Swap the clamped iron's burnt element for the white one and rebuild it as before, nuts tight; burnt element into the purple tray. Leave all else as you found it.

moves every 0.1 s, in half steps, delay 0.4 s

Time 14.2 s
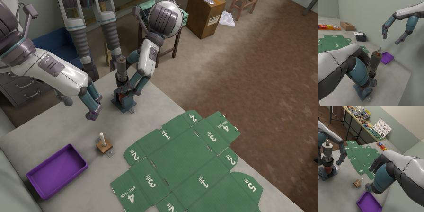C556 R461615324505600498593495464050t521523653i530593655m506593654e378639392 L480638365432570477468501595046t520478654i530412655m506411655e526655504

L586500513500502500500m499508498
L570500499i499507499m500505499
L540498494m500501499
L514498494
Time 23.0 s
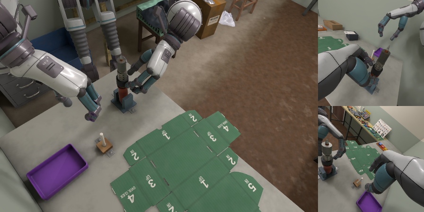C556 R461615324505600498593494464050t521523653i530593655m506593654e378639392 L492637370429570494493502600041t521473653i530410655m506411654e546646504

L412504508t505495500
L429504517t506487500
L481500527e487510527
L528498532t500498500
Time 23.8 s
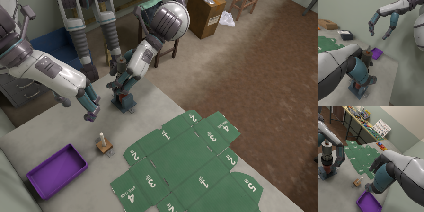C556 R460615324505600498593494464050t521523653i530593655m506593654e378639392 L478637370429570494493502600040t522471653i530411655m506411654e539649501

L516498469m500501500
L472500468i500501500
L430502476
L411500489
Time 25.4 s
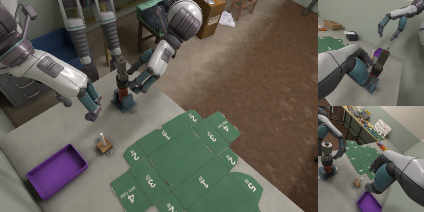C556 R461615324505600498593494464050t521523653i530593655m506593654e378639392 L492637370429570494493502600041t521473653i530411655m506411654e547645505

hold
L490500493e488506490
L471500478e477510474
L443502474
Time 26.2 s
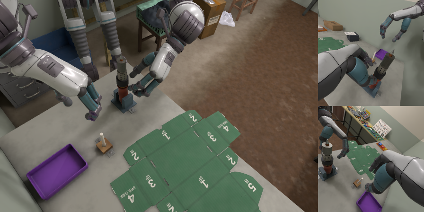C556 R461615324505600498593494464050t521523653i530593655m506593654e378639392 L492637366429570494493502600041t521473653i530411654m506411654e546645501

L507500532t501496499
L553500532t499500500
L584500520t499502500
L587500503
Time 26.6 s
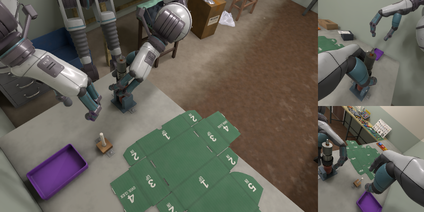C556 R460615324505600498593494464050t521523653i530593655m506593654e378639392 L476637367429570494493501600042t521474654i530411654m506411654e539648497

L575500488i500506499m500507498
L538500474m500502500
L494500467i500501500
L449502469
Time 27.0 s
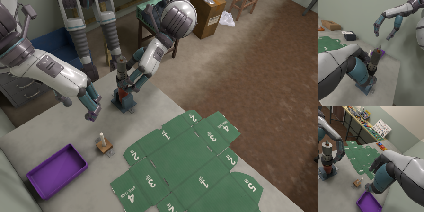C556 R461615324505600498593494464050t521523653i530593655m506593654e378639392 L489637371429570494493502600043t521472653i530408655m506410655e546646505

L418500480
L412500499
L419504512t506489500
L457502522t503489500
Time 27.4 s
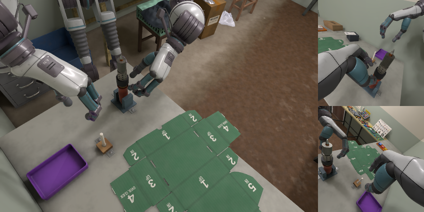C556 R461615324505600498593494464050t521523653i530593655m506593654e378639392 L490637365428570494493502600041t520473653i530411654m506412655e546645499

L504500533t501496500
L551498531t499500500
L584500520t499502500e540484534
L589500503e538480518
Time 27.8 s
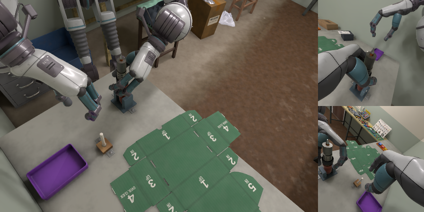C556 R460615324505600498593494464050t521523653i530593655m506593654e378639392 L476637367429570494493501600042t521474653i530411654m506412655e540648497

L575502488t500501500m500507498
L538498479500500494500i500505499m500501499
L497498476502500482500i500501500
L464494480503500470500m500499500
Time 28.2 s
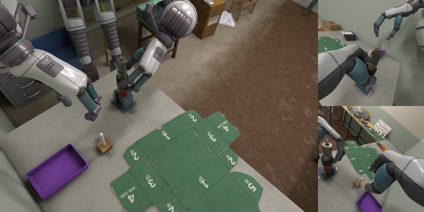C556 R461615324505600498593494464050t521523653i530593655m506593654e378639392 L489637371429570494493502600043t521473653i530408655m506410655e546646505

L454492487503500465500
L454492498501500465500
L455494509500502466500
L463496509500500473500t502496500
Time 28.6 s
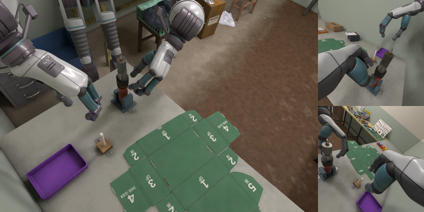C556 R461615324505600498593494464050t521523653i530593655m506593654e378639392 L491637367437577495493501600041t521473653i530412654m506411654e548643498

L480498504
L494500500501500496500t502496499
Lt501496499
hold
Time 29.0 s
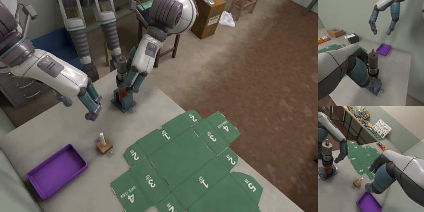C556 R461615324505600498593494464050t521523653i530593655m506593654e378639392 L485636368454589495494502600044t520476654i530412655m506411654e548642492

hold
hold
Lt499499500i500502500m500501500
L503500499t499500500i500505500m500504500
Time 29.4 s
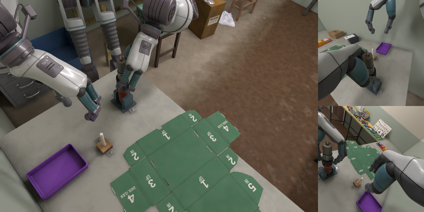C556 R461615324505600498593494464050t521523653i530593655m506593654e378639392 L483636368457590496494502600042t522474653i530412655m506411654e548642490

hold
L504500499i500505500m500504500
Li500500499m500504500
Li500499500m500504500
Li500499500m500504500
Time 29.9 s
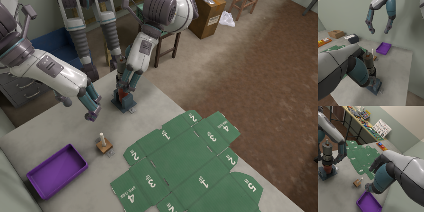C556 R461615324505600498593494464050t521523653i530593655m506593654e378639392 L483636368457590495494502600040t522474653i530415655m506413654e548642490

Li500499500m500499500
Lt500488498i500506499m500502499
Lt501477495i500513497m500506498
L500500500500494500500t502469492i499518495m500509497
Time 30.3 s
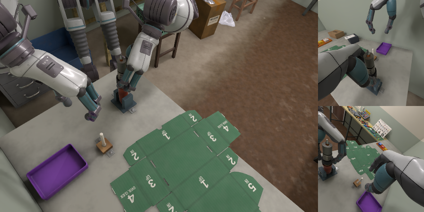C556 R461615324505600498593494464050t521523653i530593655m506593654e378639392 L484636368457590495494502600038t522475653i530415654m506418654e548641490

L500498500499486502500m500509497
L499498502500478500500t502473493
L499498502500474500500t502470492i500518495m501510497
L499498502500472500500
L499500502500472500500
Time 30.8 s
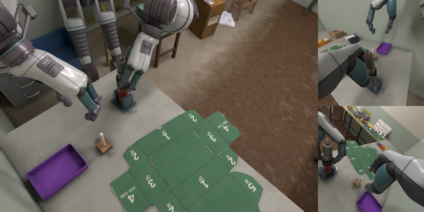C556 R461615324505600498593494464050t521523653i530593655m506593654e378639392 L484636368457590495493502600034t522472653i530417654m506419654e548642490

L497500501499472497500
L497498501499474497500
L498492499500482500500
L498488499
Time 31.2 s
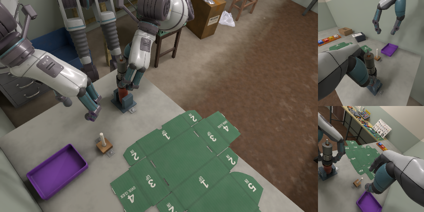C556 R461615324505600498593494464050t521523653i530593655m506593654e378639392 L484635368458590488476502597034t521472653i530417654m506419654e543645492

L501490498
L500494500t503473493i499516496m500509497
Lt503476494i499514496m500508497
Lt503477495i499513496m500507497
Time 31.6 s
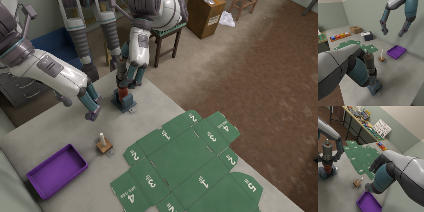C556 R461615324505600498593494464050t521523653i530593655m506593654e378639392 L484634368461590480459502591034t521472653i530417654m506419654e537649492

Lt502479495
L500498500499500497500t502477494
L501494503496500492500t502474494i500515496m501508497
L501488503496500492500t502479495i500512497m501506498
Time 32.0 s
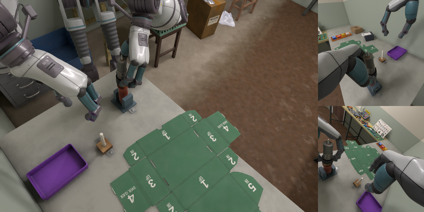C556 R461615324505600498593494464050t521523653i530593655m506593654e378639392 L484633368461590480459502591034t521472653i530417655m506419654e537648491

L499480502
L498470499t502476494i500514496m500508497
L500462500t502473493i500516495m500509497
L500456500t503470491i499518494m500510496
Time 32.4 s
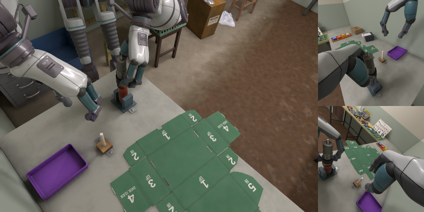C556 R461615324505600498593494464050t521523653i530593655m506593654e378639392 L484633368463590479459504591034t522472653i529417654m505419654e537648491

L500454500t503470492
L500456500
L500460500i500518495
L500472500
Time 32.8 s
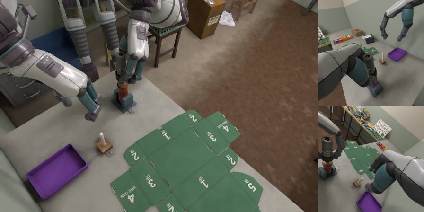C556 R461615324505600498593494464050t521523653i530593655m506593654e378639392 L484628368464591478459506591034t522472653i530417654m505419654e538647488

hold
L500496500
hold
hold
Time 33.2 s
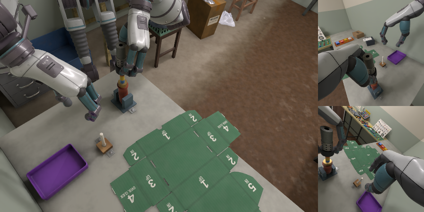C556 R461615324505600498593494464050t521523653i530593655m506593654e378639392 L484618368464591478459506591033t522472653i529417654m505419654e538645481

hold
L500486500
L500468500
L500446500
L500432500e511472447
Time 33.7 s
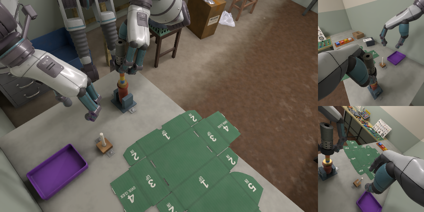C556 R461615324505600498593494464050t521523653i530593655m506593654e378639392 L484618368464591478459506591033t522472653i530417654m505419654e538645480

L500424500
L504428499
L512446502
L525466502
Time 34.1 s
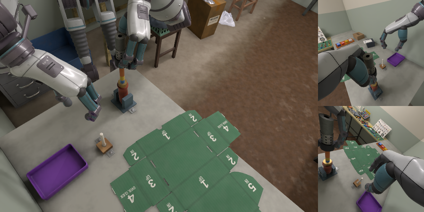C556 R461615324505600498593494464050t521523653i530593655m506593654e378639392 L484610368464591478459506591033t522472653i530417654m505419654e538643476

L542496505
L554524507
L560556509
L558578510
